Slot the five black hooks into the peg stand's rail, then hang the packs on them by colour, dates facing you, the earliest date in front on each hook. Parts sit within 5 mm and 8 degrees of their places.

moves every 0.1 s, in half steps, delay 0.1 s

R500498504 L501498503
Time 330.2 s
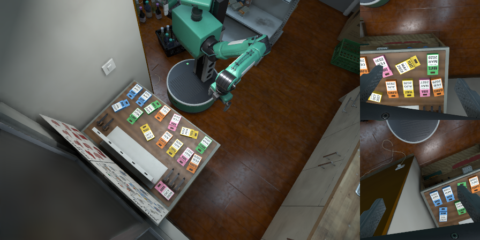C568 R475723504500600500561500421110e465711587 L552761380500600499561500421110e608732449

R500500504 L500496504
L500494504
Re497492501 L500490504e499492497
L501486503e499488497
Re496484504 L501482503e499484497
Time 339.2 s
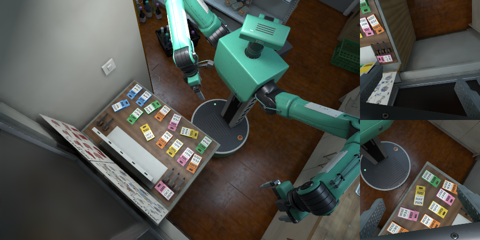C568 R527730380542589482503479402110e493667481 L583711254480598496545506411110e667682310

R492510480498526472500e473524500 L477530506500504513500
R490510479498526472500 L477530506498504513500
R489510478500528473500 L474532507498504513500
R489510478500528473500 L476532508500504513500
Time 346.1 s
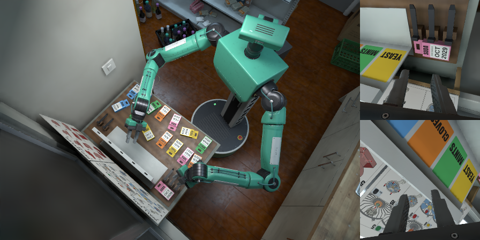C568 R431796334469551420576564512034e465786468 L495811284450586489558524422033e612787282

R431538548506526470500 L447566520481478488500
R433540549506526470500 L452570518481478488500
R433540549506528470500 L458572517483480489500
R433542551506528471500 L471564512487484491500
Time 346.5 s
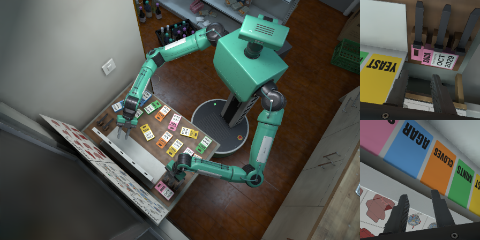C568 R416804343468562428589546499034e465786470 L483825287461587470571509430033e596794289

R434540550505530473500 L485550508489488495500
R436540551506530474500 L496528503
R439540550506530474500
R436540551506532476500
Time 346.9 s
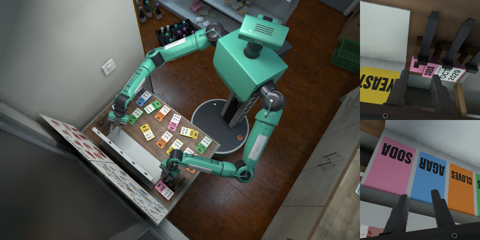C568 R402813354467571437594527481034e465786470 L478836289468586461578500437033e588798295

R436542551506532476500
R438544551506534479500e497482471
R440546552506534479500
R441548551505534480500
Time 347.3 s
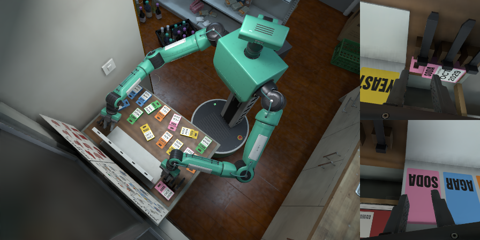C568 R389823364468579448591511460034e464784466 L479836289468586461577500437033e588798295

R446550544505534480500
R460548536505528485500
R477542524505520491500
R491524513502512496500
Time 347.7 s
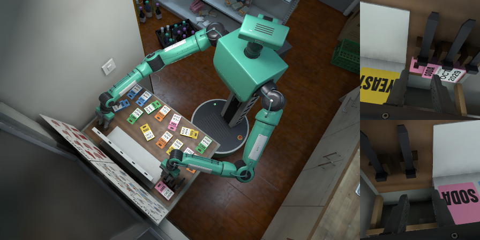C568 R377834373469585458581501441034e465781458 L479836289468586461577500437033e588798295

hold
R503496504
hold
hold
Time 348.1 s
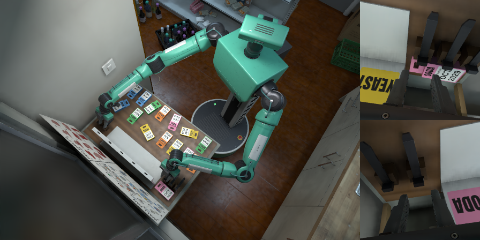C568 R376837374468586461577500437034e465781456 L479836289468586461577500437033e588798295

hold
R504496500 L502498501
R507496499 L503498499
R506496501
hold
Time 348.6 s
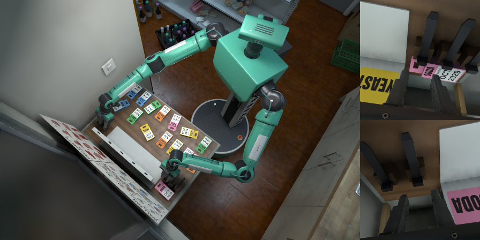C568 R376837374468586461577500437034e465781456 L479836289468586461577500437033e588798295

hold
hold
R499520497 L499524497
R495542493501500498500 L496546494500498500500
R496544494 L498546495
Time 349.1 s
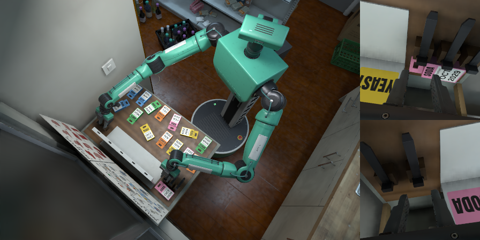C568 R375838374468586461577500437034e466781455 L478838288468586461577500437033e588798295

R501526498 L499526497
L501510503
R506498505 L502500505
hold
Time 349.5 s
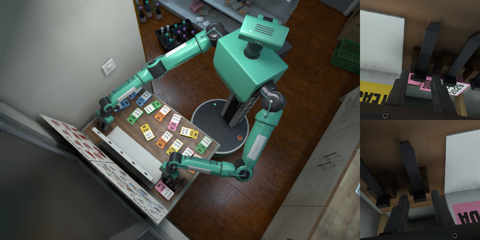C568 R374846373469587461577499437034e468780446 L478845287468586461578500437033e588801297

R505498503502500501466 L502498501500500500466
hold
hold
hold
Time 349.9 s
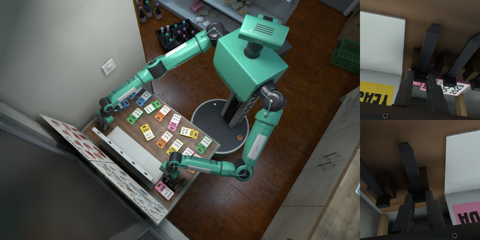C568 R374846373469587462577500437017e468780445 L478845288468586461578500437017e588801297

R506492505
R506484505 L502486501
R505472503 L502472501e495486493
R505454503 L502454501e492480489
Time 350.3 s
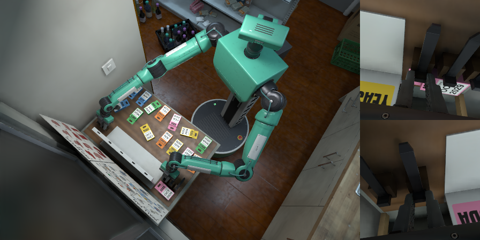C568 R374845373469587462577500437017e468780447 L478844288468586461578500437017e588801297

R505436503 L501440503e490476488
R508416502 L497418505
R511398496 L490400511
R514390489 L478394516
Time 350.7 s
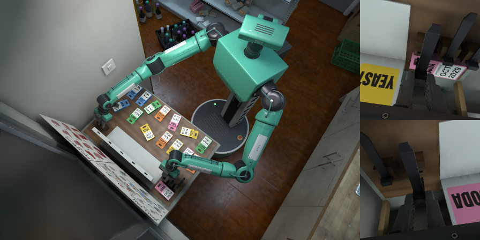C568 R375833373468587462577500437017e465778453 L478833288468586461578500437017e587796294

R520390483e486456502 L466394523
R524392474 L456402529
R527396469 L449406535
R532400458498498499500 L439414541e420452525
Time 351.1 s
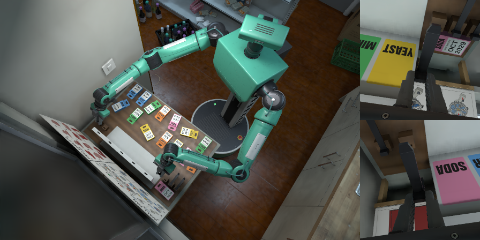C568 R378810369468587462577501437017e462771457 L471811292468586461578500437017e577788294

R534404450 L434418543
R533418440 L427426542
R526434435 L421434541
R512462441 L419446535
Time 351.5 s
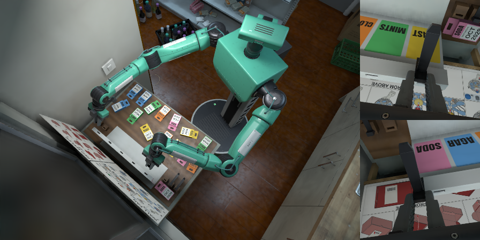C568 R384792359469587461578500437017e461762450 L457795301468586461578500437017e560778301

R499486453 L421458527
R496498473 L434478511
L450492497499502502500
L475500492
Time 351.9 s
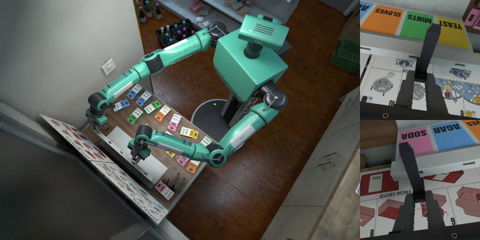C568 R384787348469587461578499437017e465755437 L441786306469586461578500437017e546769312

hold
hold
hold
hold
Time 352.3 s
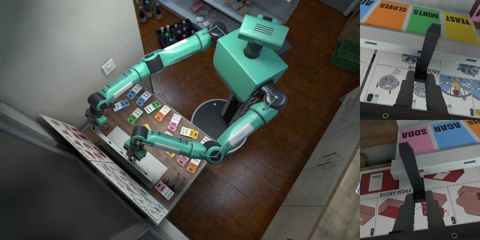C568 R384787349469587461578500437017e465755437 L437786305468586461578500437017e544767314

hold
hold
R507498504
hold
hold
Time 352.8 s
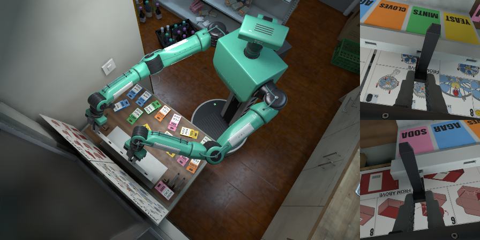C568 R384787348469587461578500437017e465755437 L437787305468586461578500437017e544767314

hold
R505506503 L502508501
R504516504499502502500 L502516501
R504522504 L501522503499500502500
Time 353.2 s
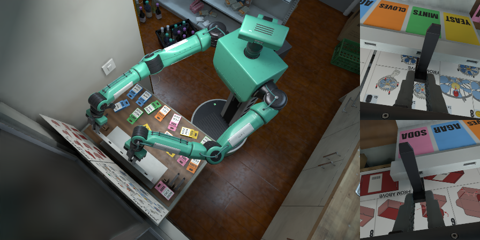C568 R384788349469587461578500437017e465755438 L437788305468586461578500437017e544768314

R504520504 L502520501
R505526503499500502500 L504526502
R504530502 L504534500
R504530502 L502534501
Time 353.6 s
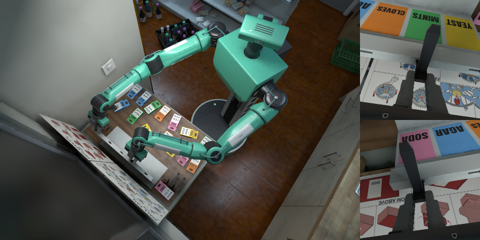C568 R384794349467586461577500437017e465759439 L437793305467586460578501437017e544770314

R504522502500500500517 L502520501500500500517e498502504
R505510503500500500500 L502510501
hold
L504498502
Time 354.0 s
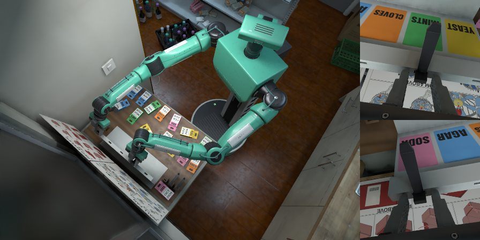C568 R384798349468586461577500437034e465762439 L437798305467586460578501437034e545772314

R504494504 L505494503
R505482516499500502500 L519484503
R503472533496500503500 L534474504
R490484555493500505500e479516563 L560480492
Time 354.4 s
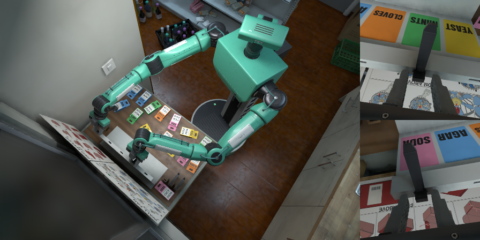C568 R384796351467586461577501437034e465762441 L439796305467586460578501437034e546772313

R475510575492500507500 L583498477
R461540581492500507500 L595520463
R457558575490500506500 L594538456
R457572568489500508500 L592552452501500498500e584538453
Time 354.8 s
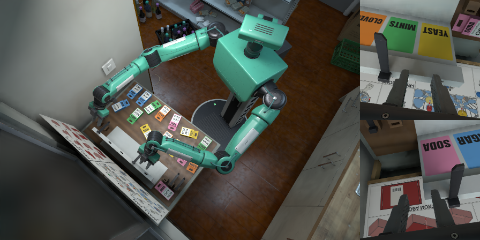C568 R378800365463582456577501436034e461768457 L455797300467586460577501437034e558778303

R458578561489498508500 L589558453e586534458
R461584554489498508500 L583564457e585534465
R467588548491500509500 L577570458
R474590538492500507500 L573576458
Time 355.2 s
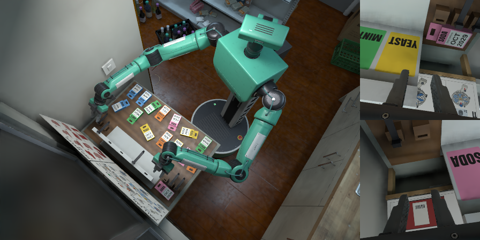C568 R369817377459576450578500437034e462778467 L472810290467586461577501437034e576786293

R479584528492500507500 L566580462
R490570515492500507500 L554584469503500499500
R498554508 L540582478
R500528504 L525572486
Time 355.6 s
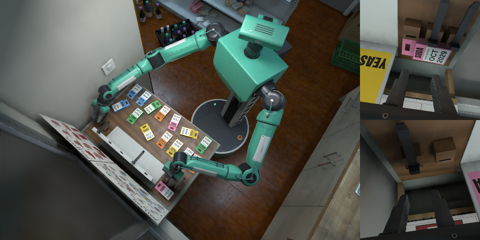C568 R365834382456571445578500437034e465786467 L484827283468586461577501437034e592793290

L514556494
L507530499
R504496502
hold
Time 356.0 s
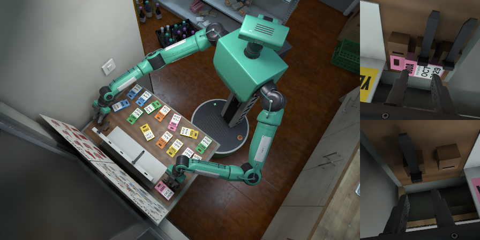C568 R365837382455571445578500437034e466787466 L487837281468586462577501437034e597797291

hold
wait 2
R503496499497500501500
hold
hold
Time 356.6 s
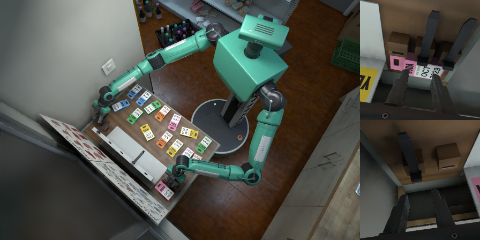C568 R365836382455570445578500437034e466788466 L487837281468586462577501437034e597797291

hold
R501520503500502500500 L500522496e496500503
R498542504 L499542493497502501500
R501542503 L499544493
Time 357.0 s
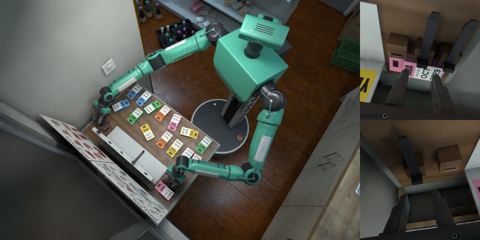C568 R364839382455570445577500437034e466788465 L487840281468586461577501437034e597797291

R502524501 L501528498
R503510504 L502510501
R505500503
hold
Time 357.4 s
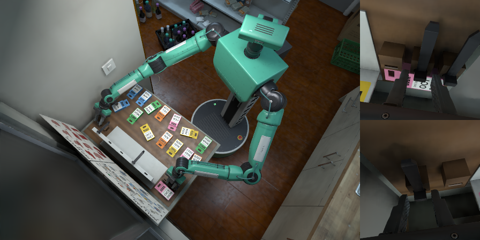C568 R364845382455570445577500436034e467788461 L486845280467586461577500436034e598799292

R505496503500500500466 L501498503500500500466
hold
L502498501
hold
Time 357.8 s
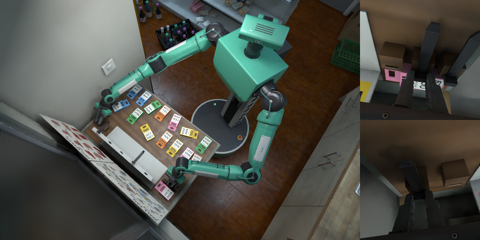C568 R364845382455570445577500436017e467789461 L486845280467586461577500436017e597799292

R504494502 L502496501
R504484502 L502486501
R504472502 L502472501
R505454503 L502454501
R504438502 L501440503
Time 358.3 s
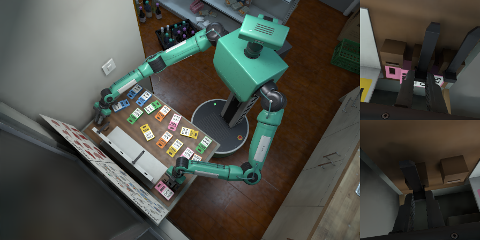C568 R364842382455571445577500436017e467788462 L486843280467586461577500436017e598798292

R504416502 L498422504
R504400502e479464523 L495410506
R504392500 L488404510e468464488
R505390498 L481404515e460462491
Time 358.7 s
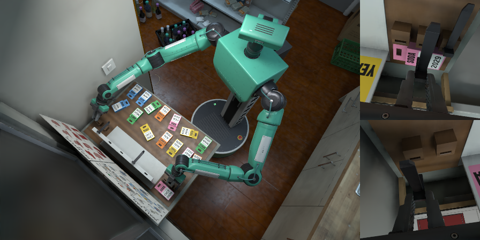C568 R364827382455570445577500436017e464784469 L486828281467586461577501436017e596794290

R510394494 L473408518
R513396488 L467412521
R519398480 L460414525
R528402472 L453418526
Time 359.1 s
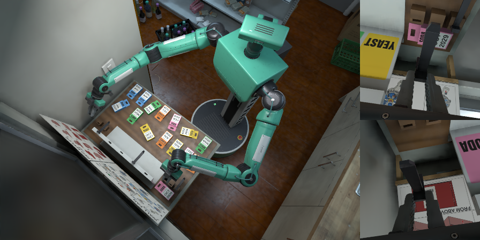C568 R366805381455570445577500436017e461777472 L480809284467586461577500436017e587787289

R542414456 L445424528
R553426444 L441428528
R560446434 L434436525
R564458427e500482455 L429448516
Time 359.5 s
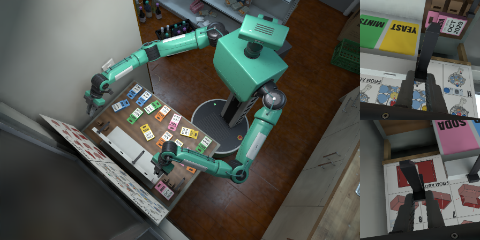C568 R373788372455570445577500436017e459771470 L469793290467586461577500436017e573779292

R569472421e503486450 L437470504
R569480421e507490447 L454488490
R570490419 L476500490
R570496419
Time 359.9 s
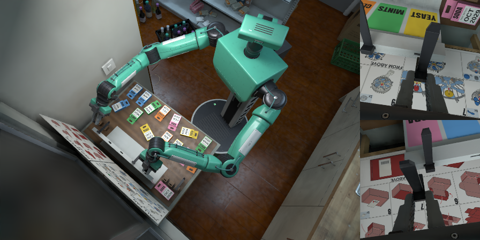C568 R386781356455571445577500436017e460768462 L456786291468586461577500436017e560772298

R567506422 L503498499
R559514429
R543524446
R526526462
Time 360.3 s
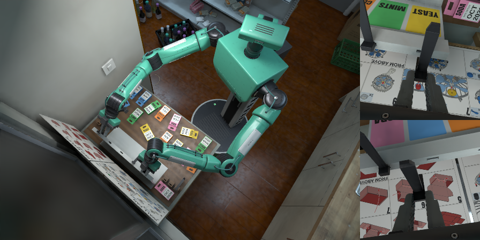C568 R399782340455571445577500436017e463769451 L455787290467586461577500436017e560772299

R514518482
hold
hold
hold
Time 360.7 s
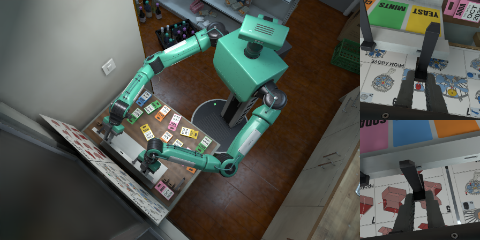C568 R402787334455571445577500436017e465771447 L455787290467586461577500436017e560772299

hold
R502498501503500499500
R502502501500500500500 L504504502
R502510501 L503512504502498501500
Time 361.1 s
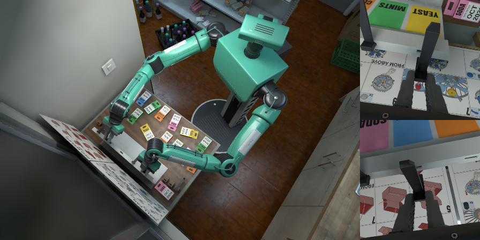C568 R402787334455571446577500436017e465771447 L455787290467586461577500436017e560772299

R501518503499500502500 L503518504
R501520503499498502500 L501520503
R501524503 L502524501
R503532504 L502530501
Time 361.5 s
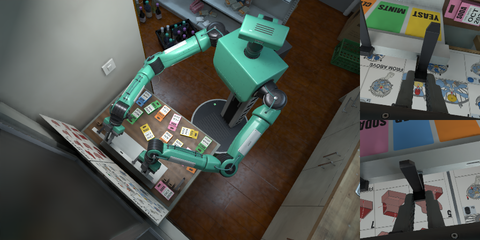C568 R402790334455570445578500437017e465773447 L455790290467586461577501437017e560774299

R501544503 L502532501e504512502
R499552502e505510494 L500530500500500500500e502508501
R498544499504502496516 L498524499501500498517
hold
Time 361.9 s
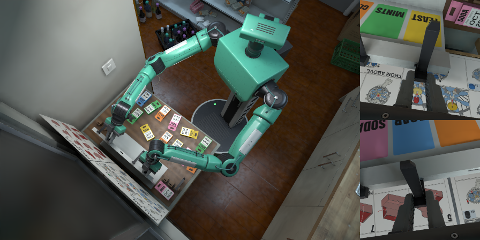C568 R403793335454568443578500437018e465775449 L455794290466585461577502437017e561776299

R496528498
hold
R509484509 L512486506
R516468517 L527472509
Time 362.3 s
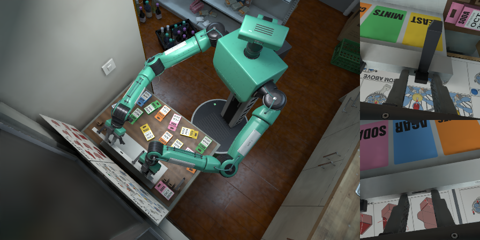C568 R402798334455570445577500436034e466776448 L454798290467586461577501437034e561777299

R520456523 L546474503
R522456527 L567492491
R520456526 L581516478
R521456524 L582534472
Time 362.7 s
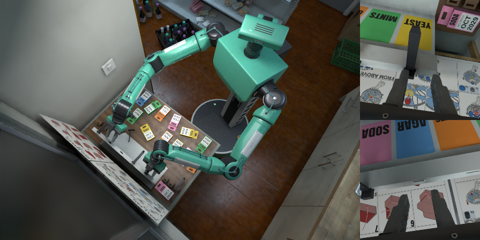C568 R405791338455570445577500437034e464775453 L463794290467586461577501437034e568778295

R521456524 L576548469
R521458524 L569556470e574526477
R514466521 L564560472e571522480
R508480511 L561564473
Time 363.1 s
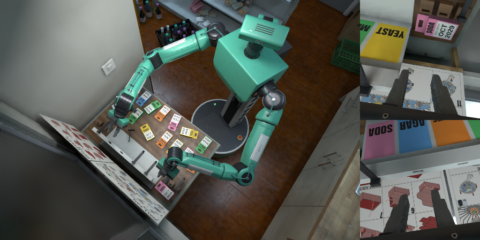C568 R409782343455570445577500437034e462773457 L479804283467586461577501437034e584784289

L557570473
L551574474
L544578480
L535582484
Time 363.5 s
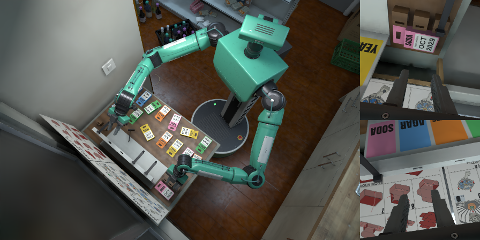C568 R410780344455570445577500437034e462772458 L490818277467586461577501437034e599790286

L526576489
L517564493
L508542497
hold
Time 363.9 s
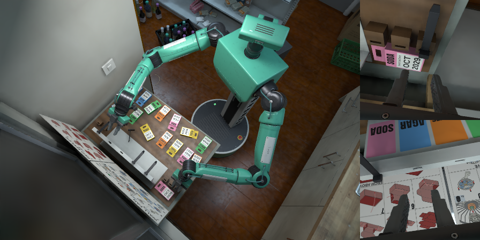C568 R410780344455570445577500437034e462772458 L495834274467586461577501437034e606795287

hold
L500496504500500500500
hold
hold
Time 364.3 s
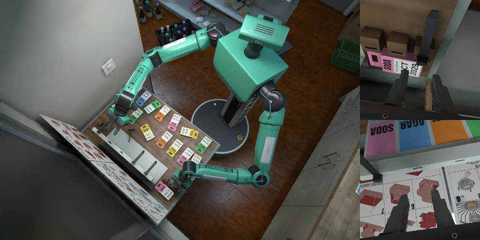C568 R410780344455570445577500437034e462772458 L496837274467586461577501437034e607796288

hold
R500498504 L501496503
hold
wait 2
R505526512512490499496
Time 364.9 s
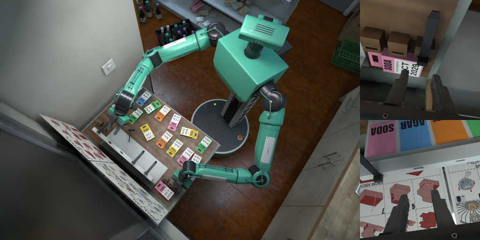C568 R410780344455570445577500437034e462772458 L496837274467586461577501437034e607796288

R510556521525482495500
R511580526532476494500
R515586528530476493500e502504496
R516592531531474491500
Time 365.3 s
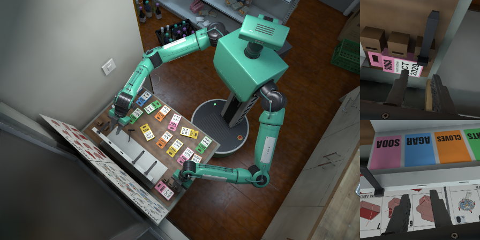C568 R411790347462579451584506446030e462773458 L496837274467586461577501437034e607796288

R515592532530474490500
R516592531528474489500
R514594530529474488500
R513590527529472488500
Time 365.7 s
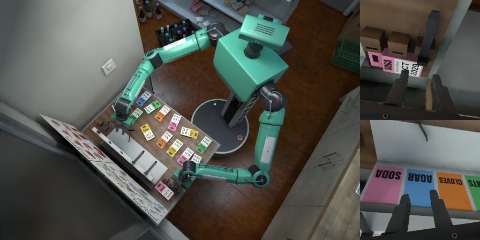C568 R414809353476590464593510464030e463776458 L496837274467586461577501437034e607796288

R516590526527470487500
R514590525525472486500
R512588524522472487500
R511574519517478488500
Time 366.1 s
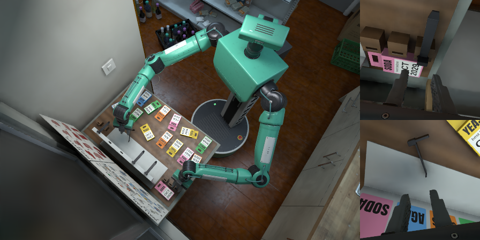C568 R417829358491597478599505486030e465779452 L496837274467586461577501437034e607796288

R507556513512484490500
R504530506
hold
L501496503
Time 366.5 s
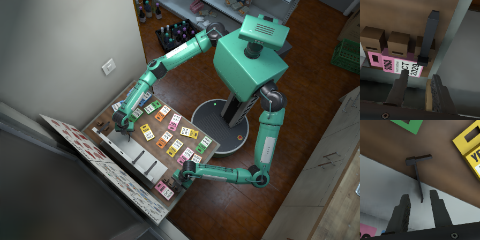C568 R418842360501599487600499498030e468781446 L496837274467586461577501437034e607796288

R503496504500500500500
R501500503
R502520501502498501500
R502542501
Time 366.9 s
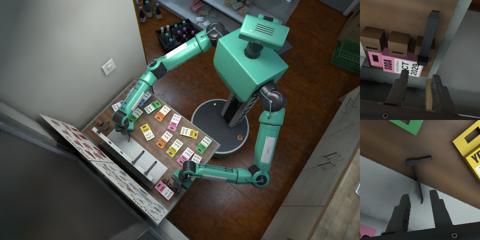C568 R418842360501599487600499498030e468781446 L496837274467586461577501437034e607796288

R503552504501500503500
R502546505
R503526504
hold
